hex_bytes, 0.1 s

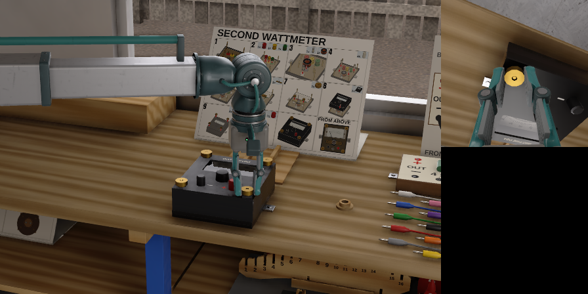R 56 617 1312, 0 100 0, -100 0 -10, 24. Base. Camera 702, 0 38 93, 100 -1 0

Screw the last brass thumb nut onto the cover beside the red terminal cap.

8067FF8028017FEADCDC9800800800
